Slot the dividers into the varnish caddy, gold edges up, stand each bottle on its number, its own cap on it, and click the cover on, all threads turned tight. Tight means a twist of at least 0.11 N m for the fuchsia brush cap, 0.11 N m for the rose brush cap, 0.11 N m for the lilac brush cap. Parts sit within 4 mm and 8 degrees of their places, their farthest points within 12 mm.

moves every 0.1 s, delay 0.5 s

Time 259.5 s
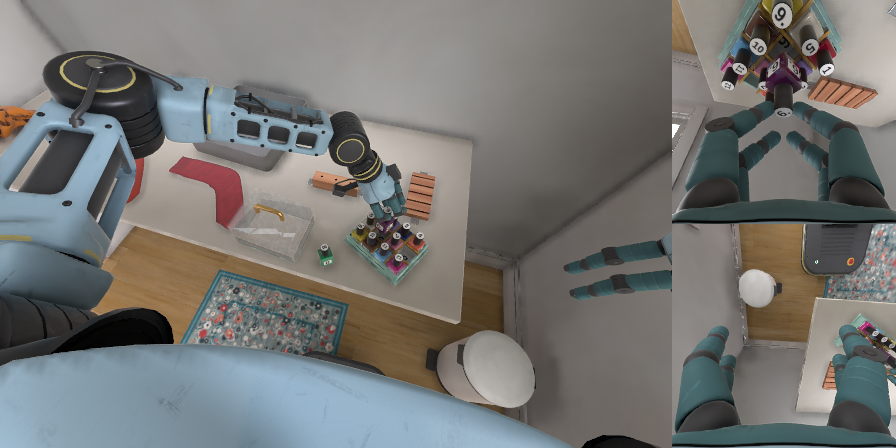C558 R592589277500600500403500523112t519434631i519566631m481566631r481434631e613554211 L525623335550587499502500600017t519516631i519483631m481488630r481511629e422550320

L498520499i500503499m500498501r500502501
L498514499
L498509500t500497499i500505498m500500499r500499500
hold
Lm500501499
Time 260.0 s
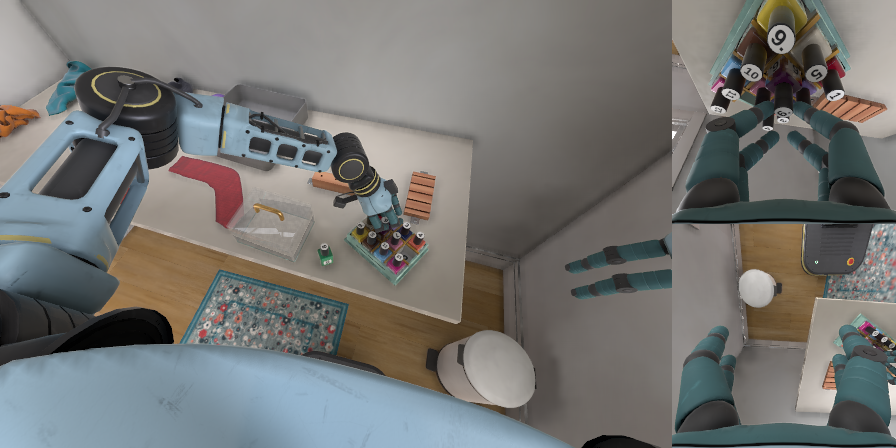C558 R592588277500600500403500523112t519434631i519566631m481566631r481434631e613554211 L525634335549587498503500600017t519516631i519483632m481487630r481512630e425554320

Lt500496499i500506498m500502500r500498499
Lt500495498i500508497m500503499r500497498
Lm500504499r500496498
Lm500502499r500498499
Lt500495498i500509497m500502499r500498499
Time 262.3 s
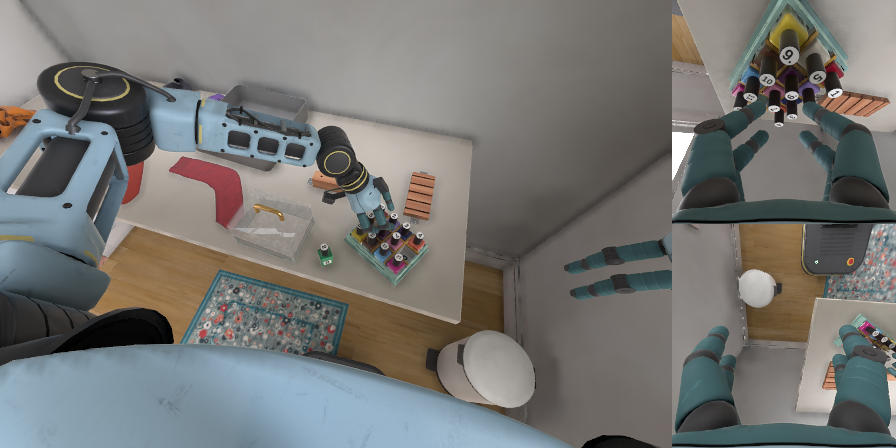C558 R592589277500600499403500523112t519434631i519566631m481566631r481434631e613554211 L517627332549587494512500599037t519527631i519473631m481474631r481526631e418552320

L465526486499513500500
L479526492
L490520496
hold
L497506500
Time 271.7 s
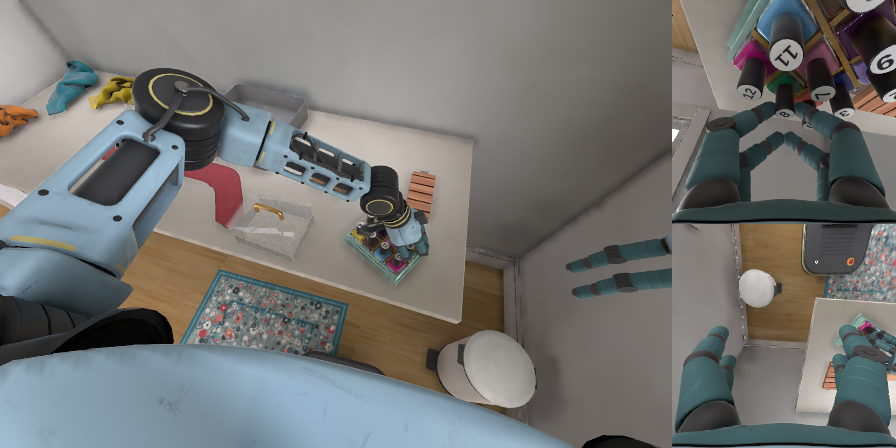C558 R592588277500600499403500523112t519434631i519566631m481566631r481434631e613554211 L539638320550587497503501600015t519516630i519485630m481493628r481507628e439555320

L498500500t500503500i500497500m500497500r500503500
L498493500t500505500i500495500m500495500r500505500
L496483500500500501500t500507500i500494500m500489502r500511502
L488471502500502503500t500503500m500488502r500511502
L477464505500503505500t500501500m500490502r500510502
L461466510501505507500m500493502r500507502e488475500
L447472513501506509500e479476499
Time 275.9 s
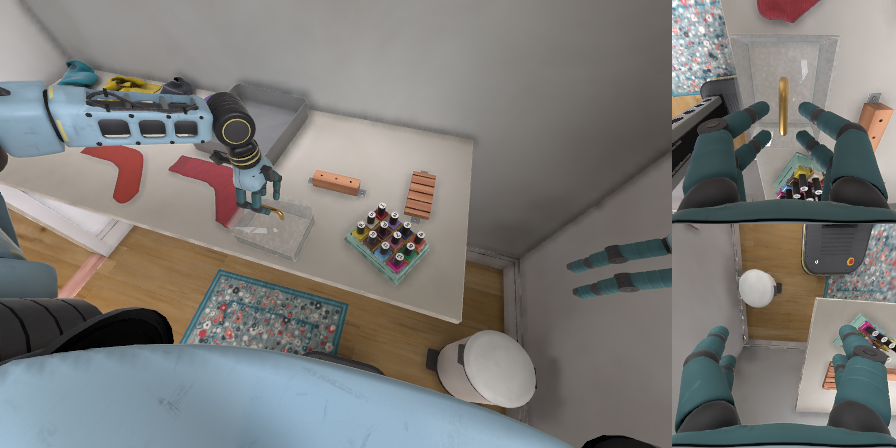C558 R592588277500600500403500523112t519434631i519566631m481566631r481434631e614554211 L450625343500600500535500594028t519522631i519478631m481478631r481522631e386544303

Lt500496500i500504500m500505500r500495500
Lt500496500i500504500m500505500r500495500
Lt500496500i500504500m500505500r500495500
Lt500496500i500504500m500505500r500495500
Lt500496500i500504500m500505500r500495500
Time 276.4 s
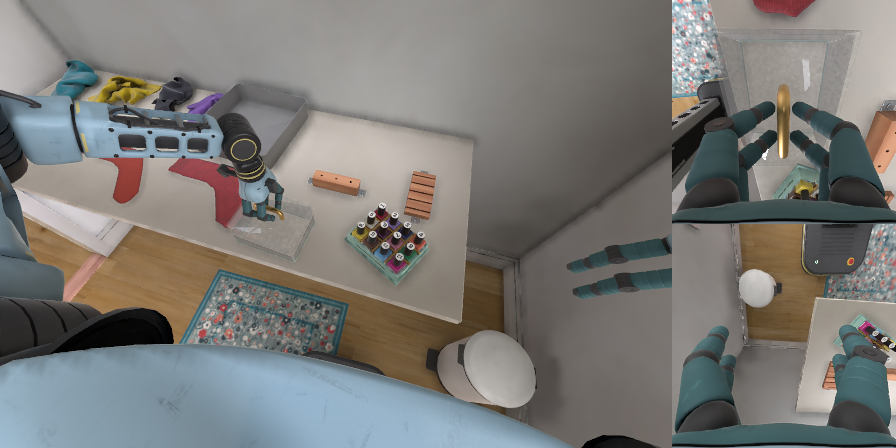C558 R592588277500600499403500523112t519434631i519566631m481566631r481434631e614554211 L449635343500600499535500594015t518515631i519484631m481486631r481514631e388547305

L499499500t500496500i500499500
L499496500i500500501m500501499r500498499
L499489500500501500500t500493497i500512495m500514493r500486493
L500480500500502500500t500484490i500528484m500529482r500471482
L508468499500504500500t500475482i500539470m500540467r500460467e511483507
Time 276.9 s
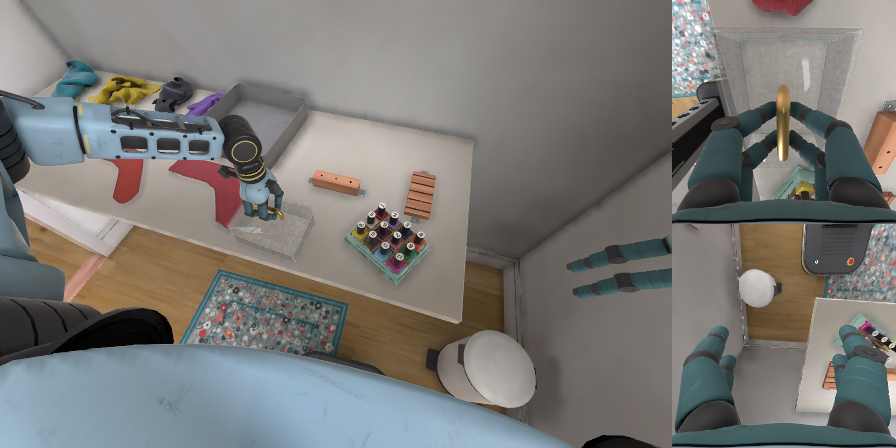C558 R592588277500600499403500523112t519434631i519566631m481566631r481434631e614554211 L450635343500600500535500594004t518509631i519489631m481492631r481507631e388548305

L517458497500506500500t500474481i500539467m500541463r500459463e517477510
L533454494500508500500i500537468r500460464
L547456492500509500500t500476483
L558463490500510500500
L564469489500510500500
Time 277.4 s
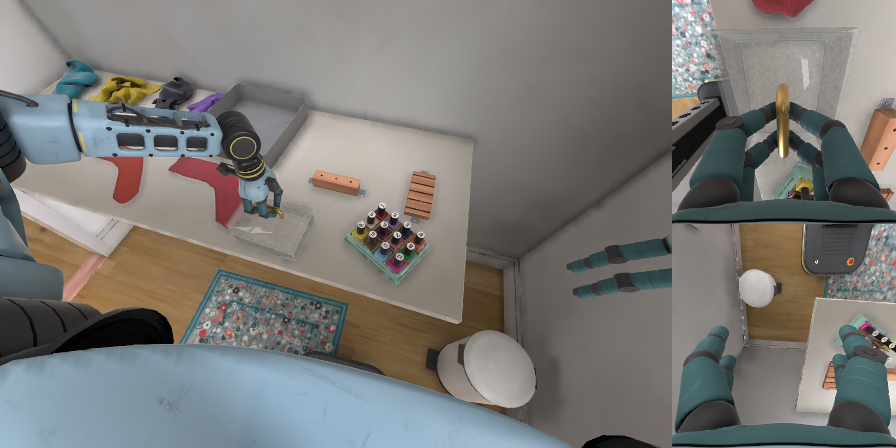C558 R592588277500600499403500523112t519434631i519566631m481566631r481434631e614554211 L450632343500600500536500593000t518504630i519494630m481495631r481505631e387547304

L567474488500510500500e567481529
L569477488500510499500e573482526
L569478488500510499500e577485522
L570478488500510499500e579488517
L570478488500510499500e582491512
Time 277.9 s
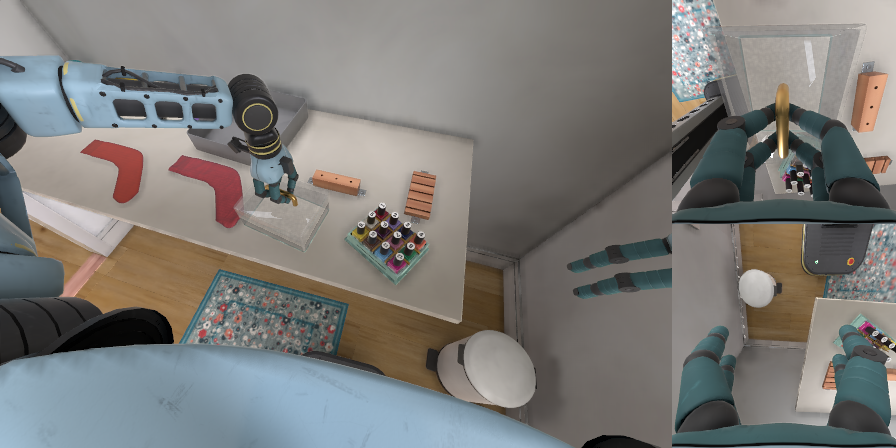C558 R592587277500600499403500523112t519434631i519566631m481566631r481434631e614554211 L464616342500600500546500589000t518502628i519495629m481496631r481503630e394540308

L570480487500510499500e584494507
L570486487500510499500e586498501
L568495487500510499500e587505496
L557510489500510499500e577512493
L542524492500508499500
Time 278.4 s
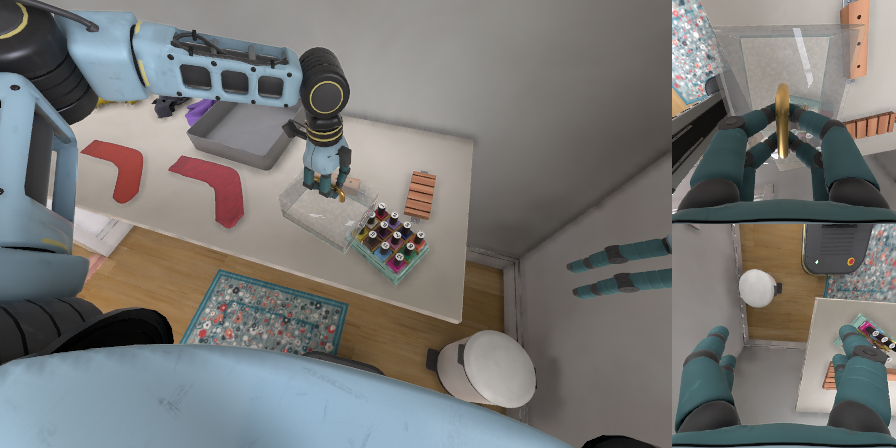C558 R592588277500600499403500523112t519434631i519566631m481566631r481434631e614554211 L491606337499600500557500582000t518502628i519495629m481496631r481503630e415534316

L523530495500506499500
L509527498
L501518500
L498510500
hold
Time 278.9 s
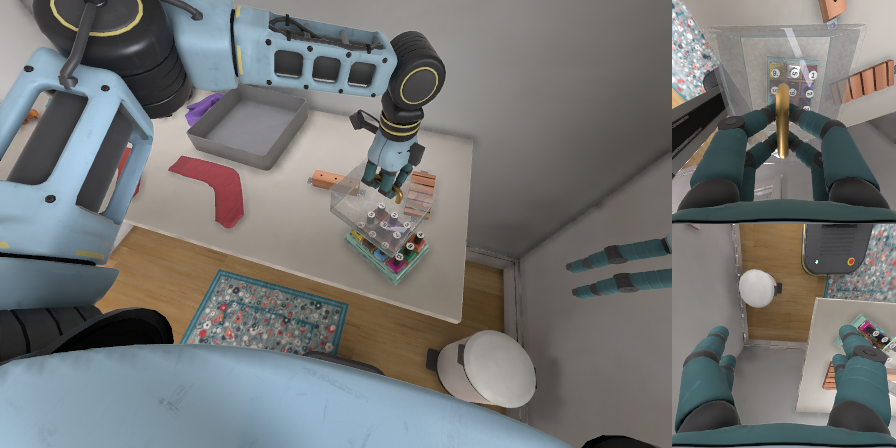C558 R592588277500600499403500523112t519434631i519566631m481566631r481434631e613554211 L519601333499600500568501573000t518502628i519495629m481496631r481503630e440534318

hold
L497501499501500500500
hold
hold
hold
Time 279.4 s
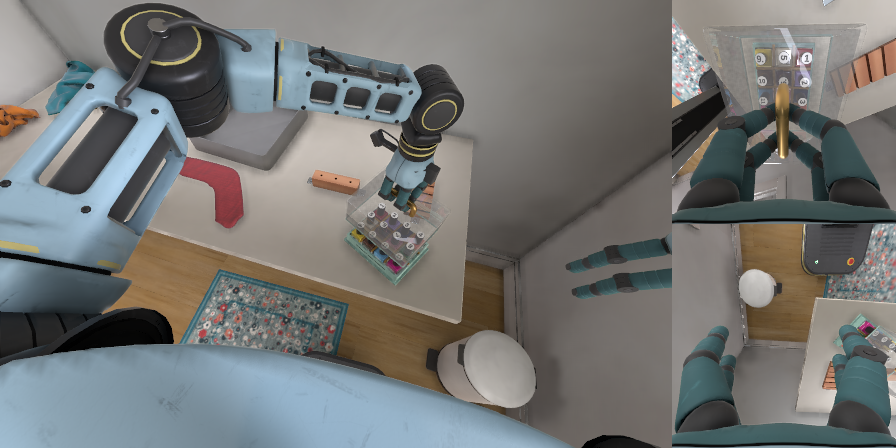C558 R592588277500600499403500523112t519434631i519566631m481566631r481434631e613554211 L526610332500600499572501569000t518502628i519495629m481496631r481503630e447539318

hold
hold
hold
hold
L497506500499500500500
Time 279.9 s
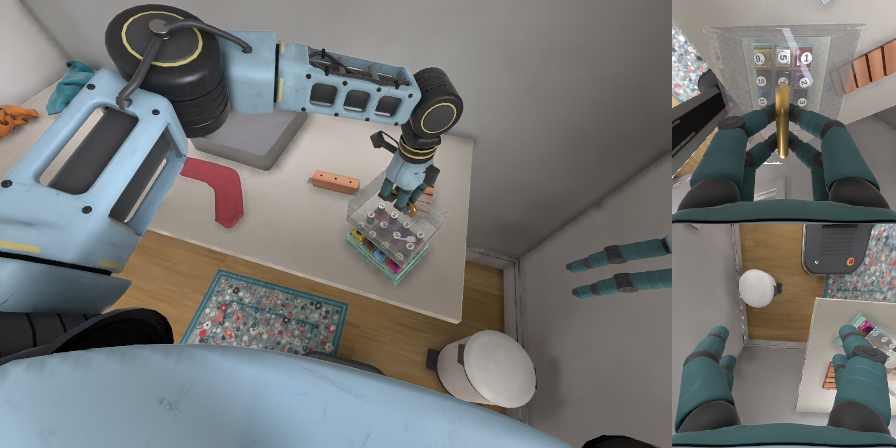C558 R592588277500600499403500523112t519434631i519566631m481566631r481434631e613554211 L526611332500600500572500569000t518502628i519495629m481496631r481503630e447539318

L497513500498501501500
L498522501496501502500
L499528501495501503500
L499527501496501503500
L499522501497501502500
L498513500
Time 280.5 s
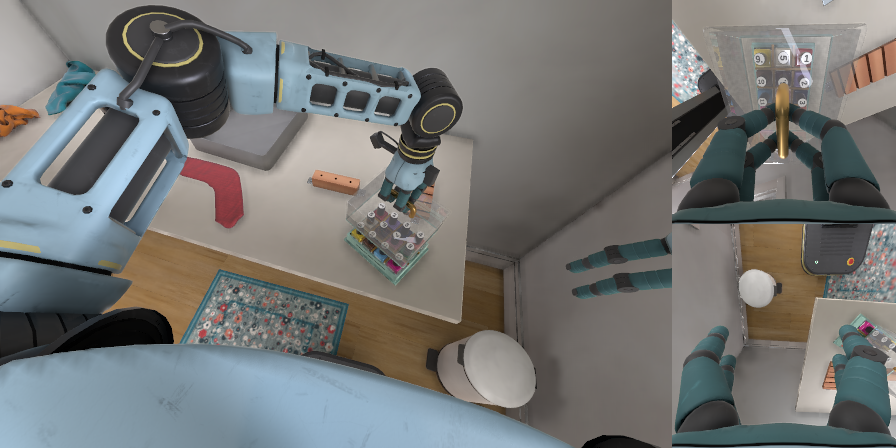C558 R592588277500600499403500523112t519434631i519566631m481566631r481434631e613554211 L526612332500600499572501569000t518502628i519495629m481496631r481503630e447540318

hold
L497502499
hold
hold
hold
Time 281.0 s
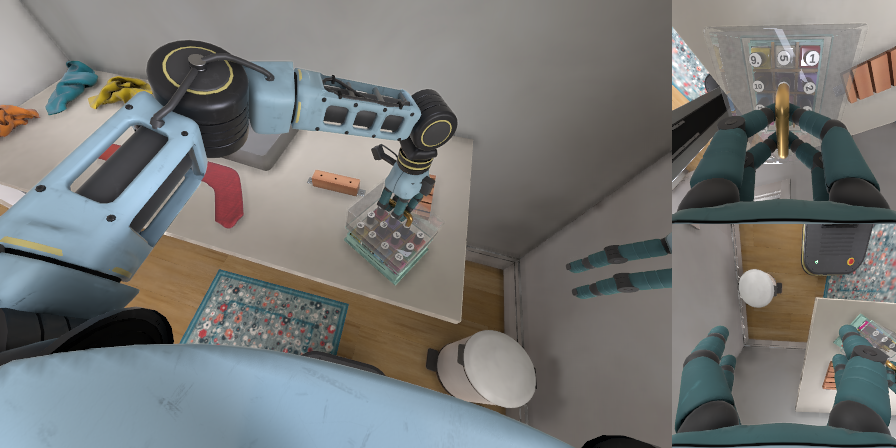C558 R592588277500600499403500523112t519434631i519566631m481566631r481434631e613554211 L526621332496600494573507568000t518502628i519495629m481496631r481503630e451546318

hold
L499506501498500502500
L500511503496500503500
L500514502495500504500t500477484e540514485
L499512501e535511486
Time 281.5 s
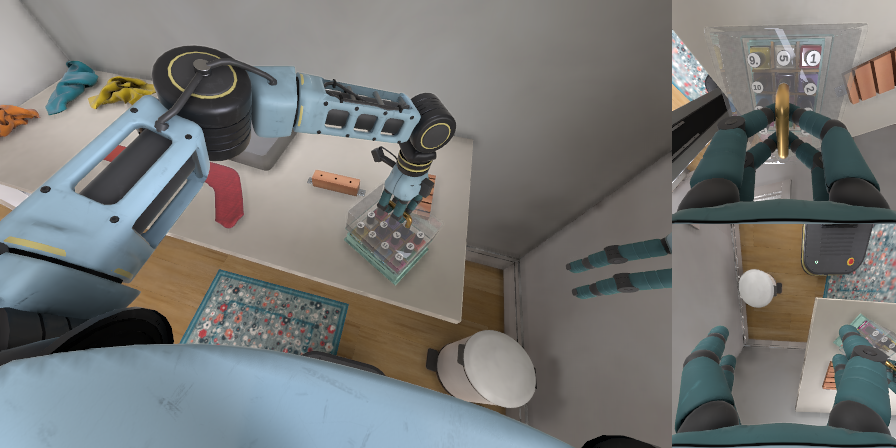C558 R592588277500600499403500523112t519434631i519566631m481566631r481434631e613554211 L526622333496600493573508568000t518502628i519495629m481496631r481503630e451548318

L497508499
L495505497
L493504496502500499500
L493504496503500498500
L493506496505500496500
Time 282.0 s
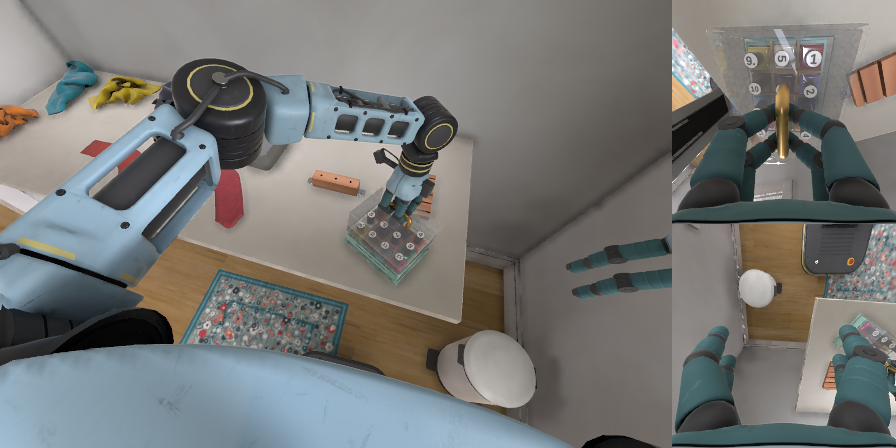C558 R592587277500600499403500523112t519434631i519566631m481566631r481434631e613554211 L527625333493599489573513567000t518502628i519495629m481496631r481503630e455550317

L493507495505500494500
L493505495504500495500
hold
hold
hold
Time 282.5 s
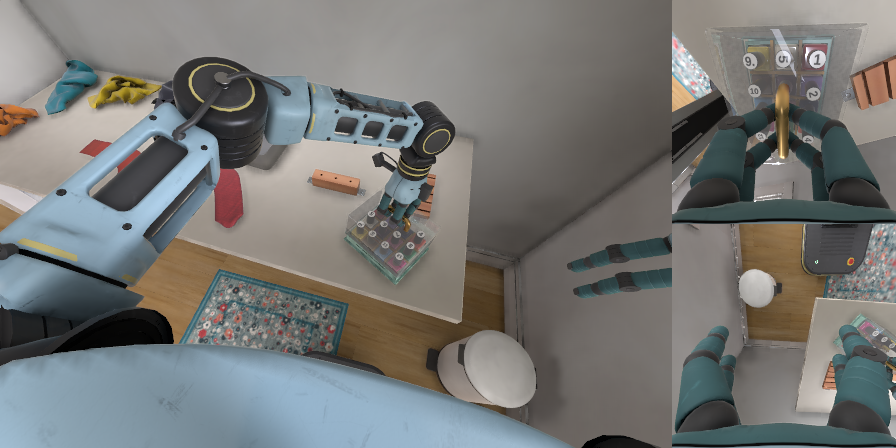C558 R592587277500600500403500523112t519434631i519566631m481566631r481434631e613553211 L526627333493599490573512568000t518502628i519495629m481496631r481503630e455550317

hold
hold
hold
L497504499499500500500
L497508499
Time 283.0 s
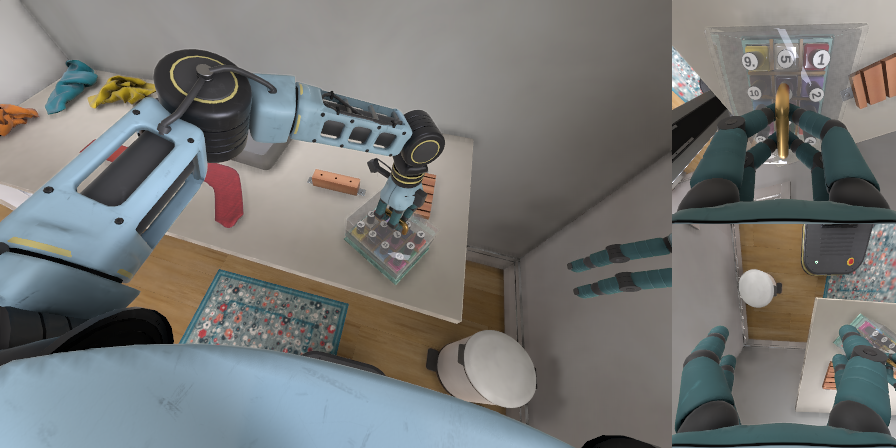C558 R592587277500600499403500523112t519434631i519566631m481566631r481434631e613553211 L525628332498600494573505568000t518502628i519495629m481496631r481503630e450549318

L497511499
L497511500499501499500
L497510499
L497509499
L497509499500500500500
L497509499
L498508499
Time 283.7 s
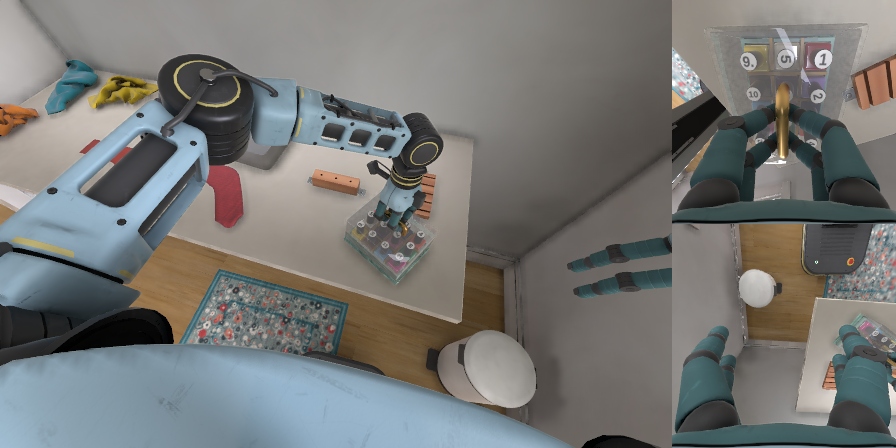C558 R592587277500600499403500523112t519434631i519566631m481566631r481434631e613553211 L525630332498600493573506568000t518502628i519495629m481496631r481503630e451550318

L497509499
Lm500541463
L497510499
Lt500476483
hold
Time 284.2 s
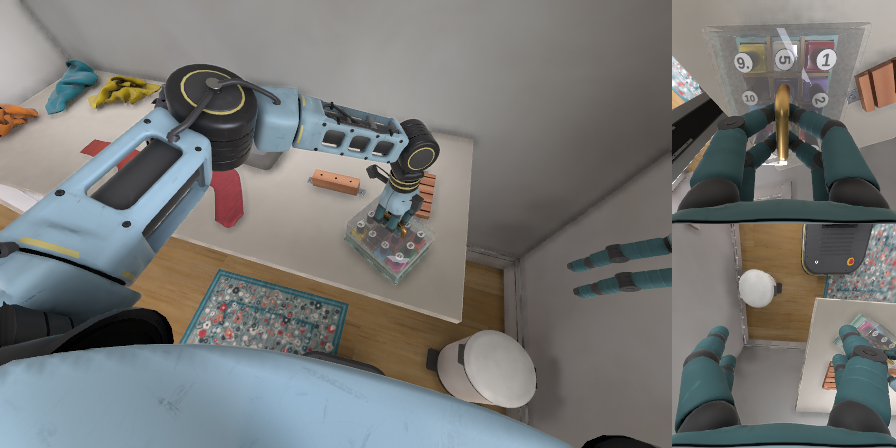C558 R592587277500600500403500523112t519434631i519566631m481566631r481434631e613554211 L525633332499600492574506567000t518502628i519495630m481495631r481504631e451552318

hold
L497510499
L497511499t500478485i500535471m500539467r500463468
Lt500484489i500529479m500532475r500470476
Lt500490494i500521487m500524484r500478485
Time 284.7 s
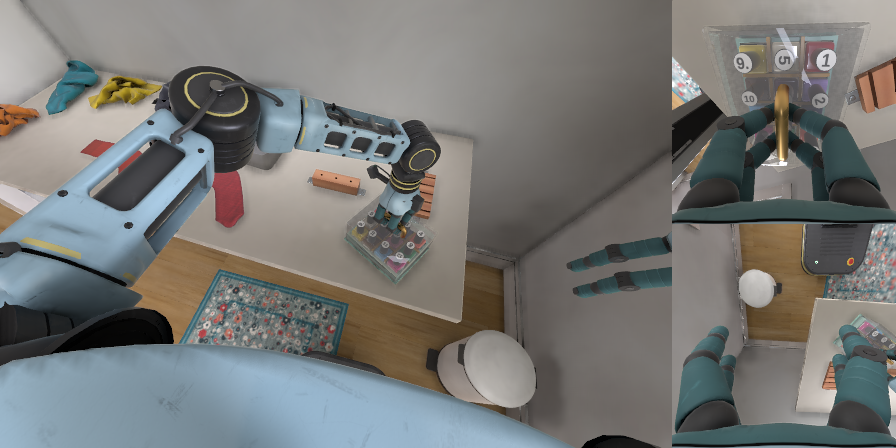C558 R592587278500600500403500523112t519434631i519566631m481566631r481434631e614553212 L526634332498600493573506568000t518503628i519494630m481495631r481504631e452553318

Lt500496497i500512493m500515490r500487491
Lt500502501i500501499m500505497r500496497
Lt500504502i500498501m500502499r500499499
Lt500493496i500514492m500519489r500483490
Lt500482489i500529479m500534475r500468476
Lt500476484i500537470m500540465r500461466
hold
Lm500540466r500462467
Lt500505504i500497503m500500501r500502502
hold
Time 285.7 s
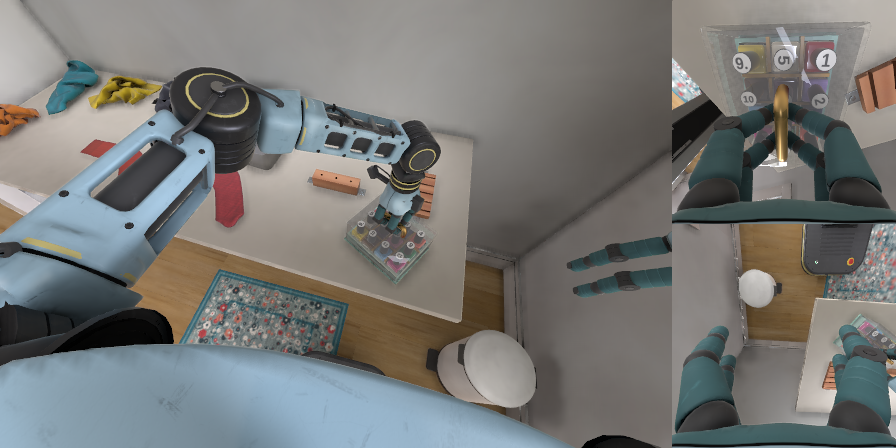C558 R592587278500600500403500523112t519434631i519566631m481566631r481434631e614553212 L526634332498600493574506568000t518505627i519494628m481494630r481505629e452553318

Lt500504504m500501502r500501502
L497507499t500502503i500499503m500502501
L497504499t500501503i500501502m500503500r500499501
L497502499t500500502r500501501
L497500499i500503500
Lt500492496i500516492m500519490r500483491
Lt500481488i500532479m500534477r500467477
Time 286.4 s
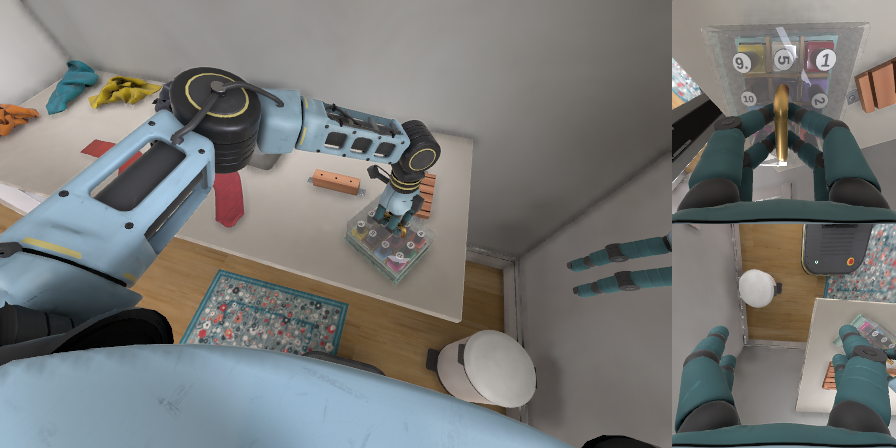C558 R592587278500600500403500523112t519434631i519566631m481566631r481434631e614553212 L526634333498600493573506568000t519504628i519493629m481493631r481505630e452553319

Lt500473479i500542464m500543462r500458462
L497500499t500474481r500459464
hold
Lm500541463
hold
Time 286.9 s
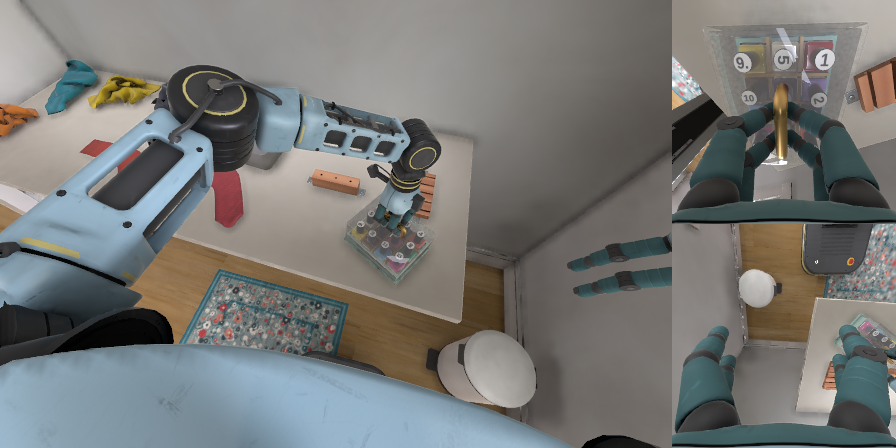C558 R592587277500600499403500523112t519434631i519566631m481566631r481434631e613553211 L525633332498600493573506568000t519504630i519492631m481494631r481506631e451552318

hold
L498494500
L498487500499500501500
L499477501498500502500i500540465
L500469501498500502500e523487491
L500469500498500502500
L499471500
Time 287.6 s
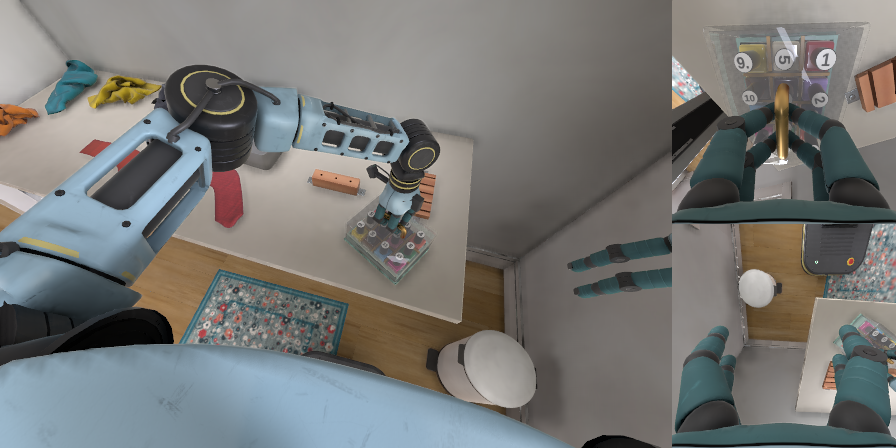C558 R592587277500600499403500523112t519434631i519566631m481566631r481434631e613553211 L525633332499600492574506567000t519502629i519493631m481495631r481504631e451552318

L498480500
hold
hold
hold
hold
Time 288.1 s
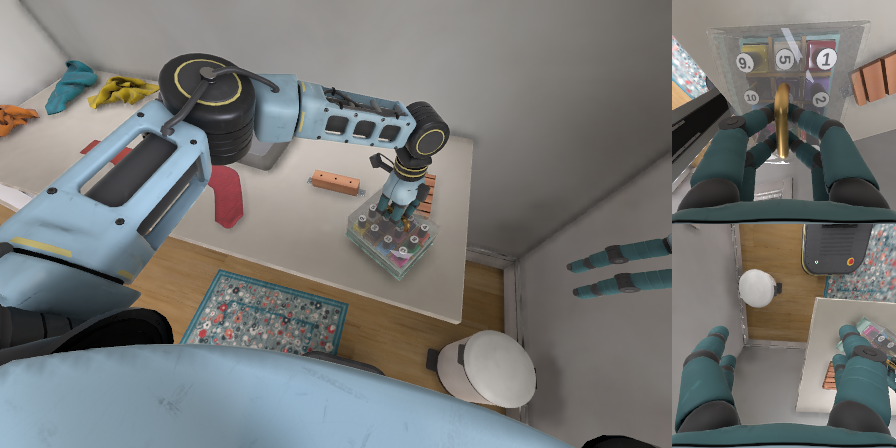C559 R592587277500600499403500523112t519434631i519566631m481566631r481434631e613554210 L526625332497599490573509567000t519501628i519494631m481495631r481503630e451550317

hold
hold
L495501497
L494505495500501499500
L494511496
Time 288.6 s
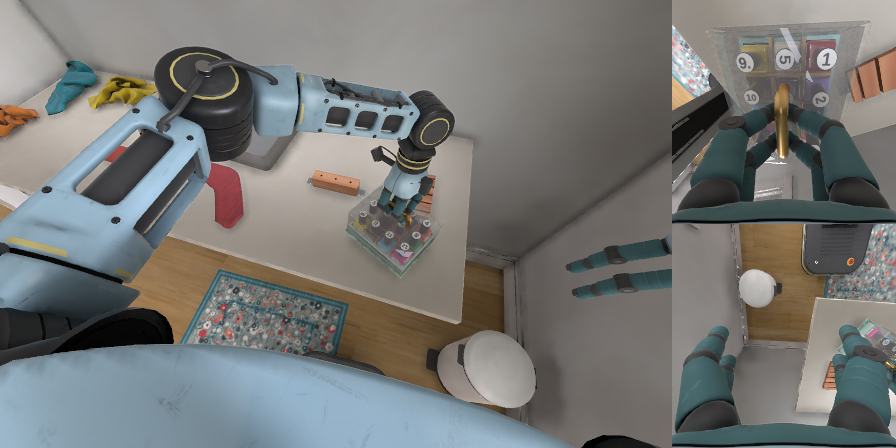C559 R592588277500600499403500523112t519434631i519566631m481566631r481434631e613554210 L526622332496599489573510567000t519501628i519494631m481495631r481503630e451548317

L495515497
L496517498
L497517498
L497514498501500500500
L497512498
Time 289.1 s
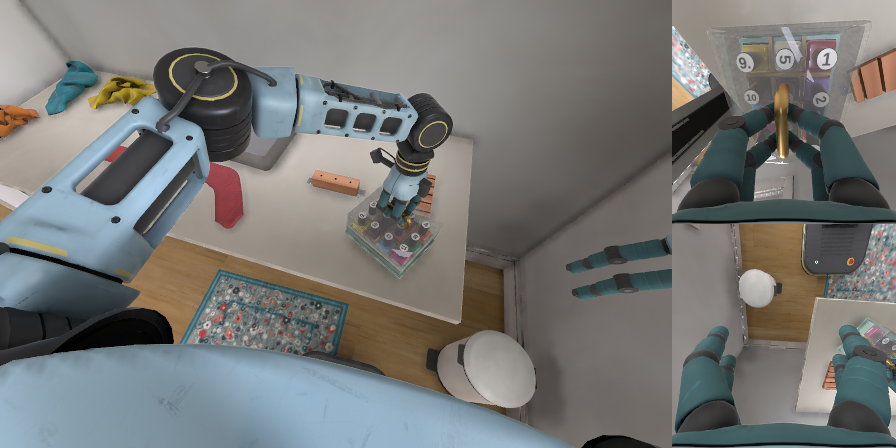C559 R592588277500600499403500523112t519434631i519566631m481566631r481434631e613554210 L525623332496599489574510567000t519501628i519494631m481495631r481503630e451548317

L497508499
L497505499
L497503499
L497501499
hold
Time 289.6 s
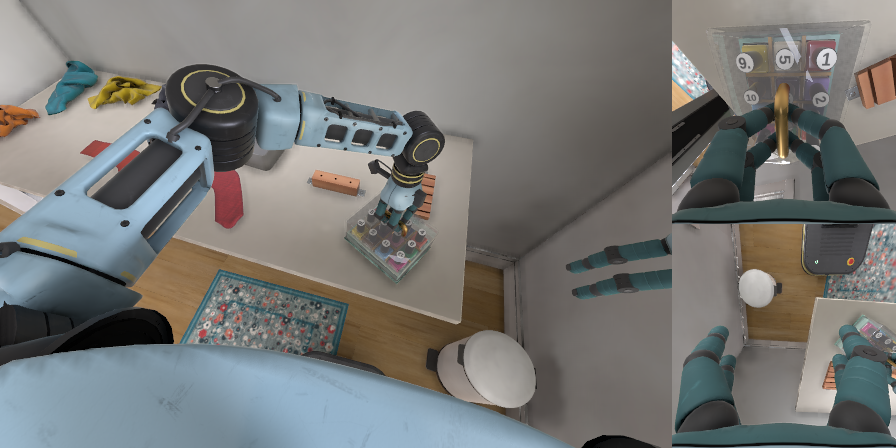C559 R592588277500600499403500523112t519434631i519566631m481566631r481434631e613554210 L525631331497599489574510567000t519501628i519494631m481495631r481503630e451552317

hold
hold
hold
hold
hold
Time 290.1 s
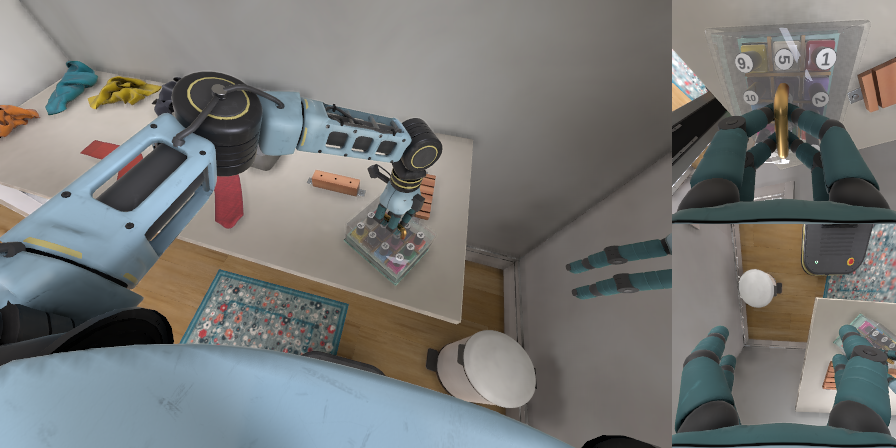C559 R592588277500600499403500523112t519434631i519566631m481566631r481434631e613554211 L525633331497599490574510567000t519501628i519494631m481495631r481503630e452554317

hold
L497502499t500489494i500525485m500523485r500479486
Lt500504502i500501500m500498500r500503501
Lt500517503i500489500m500487500r500515501
Lt500526502i500477499m500476499r500526500
Lt500524501m500478500r500523500
Lt500521501
Lt500516501
Lt500513500r500503500
L497503500t500511500i500499500
hold
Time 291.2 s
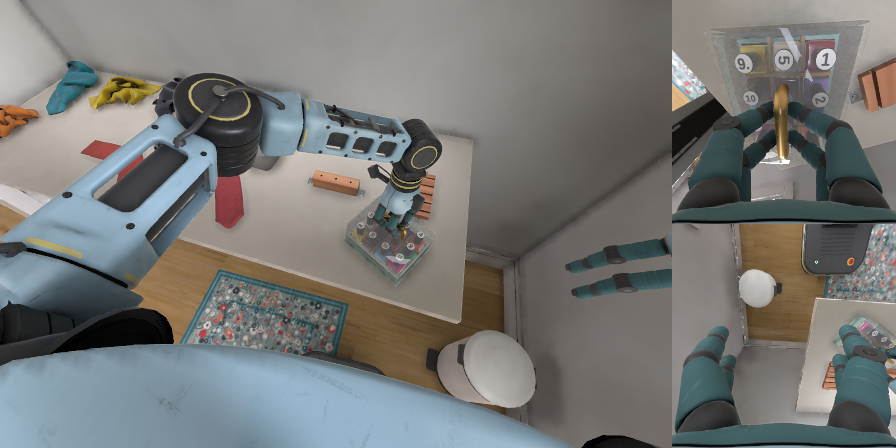C558 R592588277500600500403500523112t519434631i519566631m481566631r481434631e613554211 L525634332497599490574509567012t519513630i519485632m481485631r481515631e452554318

hold
Lt500505501
hold
Lt500503502
L497502500
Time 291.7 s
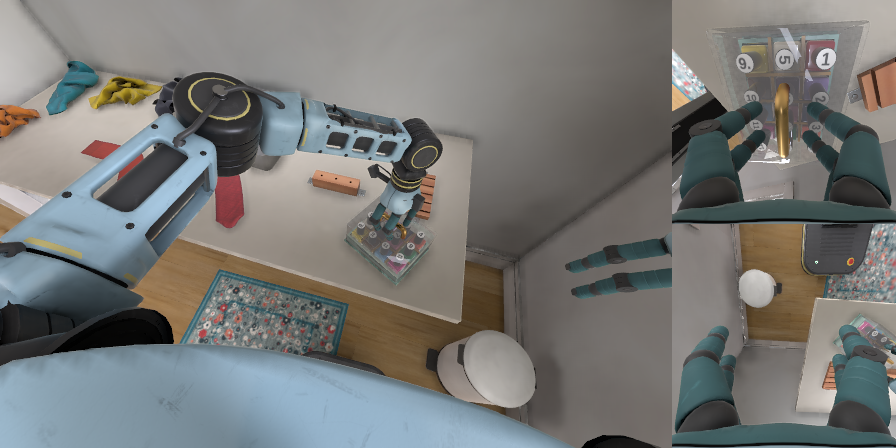C558 R592588277500600500403500523112t519434631i519566631m481566631r481434631e613554211 L525633332497599490574509567047t519532630i519470631m481470631r481530631e452554318

L497501499t500502502
L497498499t500502501e522500493
L497493499t500501501e519497493
L497484499e518492494
L497472499t500497499e516486494
L496462498t500496499
L496454495
L495454491
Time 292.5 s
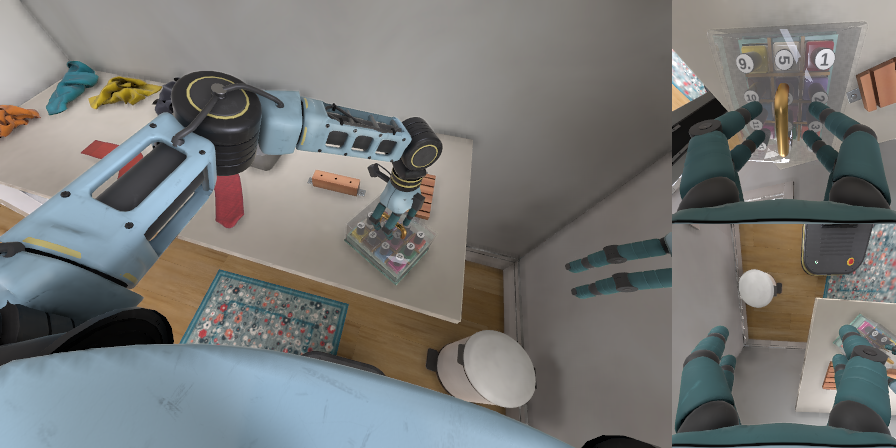C558 R592588277500600500403500523112t519434631i519566631m481566631r481434631e613554211 L525633332497599490574509567048t519534632i519470631m481470631r481530631e452554318

L493460485
L491470481
L491480481e512487495
L492489485e515492495
Le519495494
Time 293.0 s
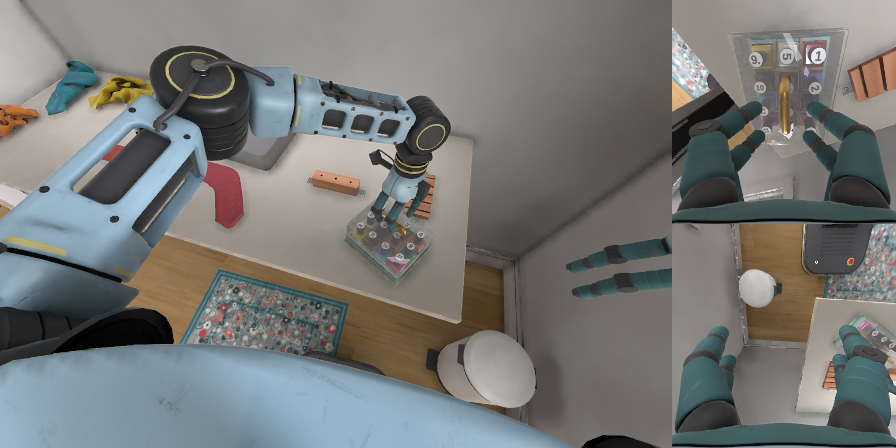C558 R592588277500600500403500523112t519434631i519566631m481566631r481434631e613554211 L525621331497599490574509567046t519531631i519470631m481470631r481530631e450547318

hold
hold
hold
hold
hold
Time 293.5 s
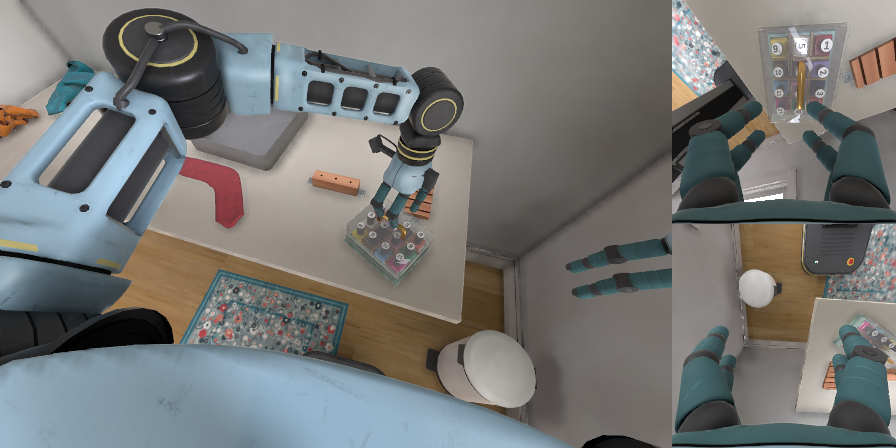C558 R592588277500600499403500523112t519434631i519566631m481566631r481434631e613554211 L523609325497599490574509567045t519531631i519470631m481470631r481530631e445540319

hold
hold
hold
hold
hold
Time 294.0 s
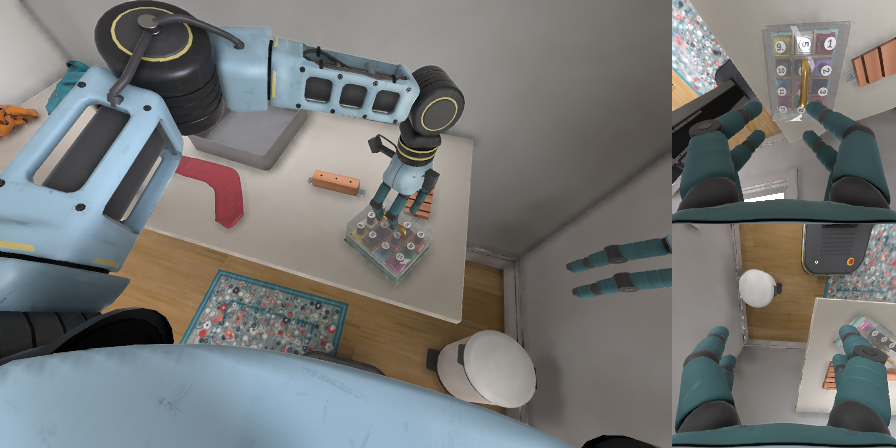C558 R592587277500600499403500523112t519434631i519566631m481566631r481434631e613554211 L523609324497599490574509567045t519531631i519470631m481470631r481530631e445539318

hold
hold
hold
hold
hold
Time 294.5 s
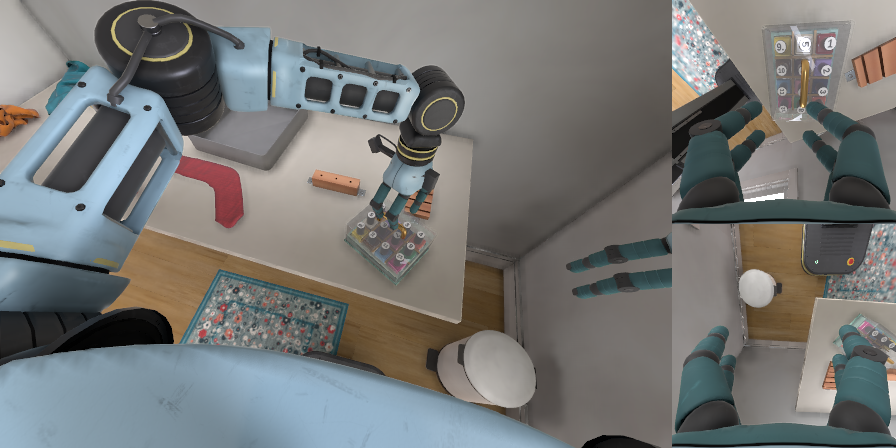C558 R592587277500600500403500523112t519434631i519566631m481566631r481434631e613554211 L523609324497599490574509567045t519531631i519470631m481470631r481530631e445539318

done
